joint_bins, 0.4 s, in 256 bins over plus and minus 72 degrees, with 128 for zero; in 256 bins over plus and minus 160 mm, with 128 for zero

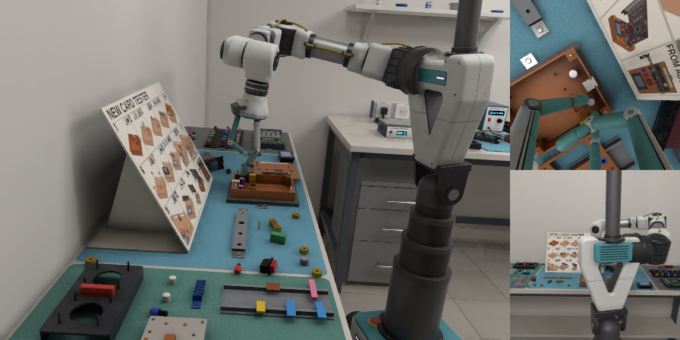R joints 108 35 -103 99 -89 82 -44, 545 -81 57, 13 -4 -99, 30 -95 8, 38, tips 0 -17 199, -36 -21 140, -15 9 199. Torso joints 290. Base. Camera 739 961 398, -21 -93 -31, -98 20 6

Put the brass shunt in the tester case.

129 127 129 127 129 129 129 49 128 125 128 142 136 154 126 129 128 128 128 128 128
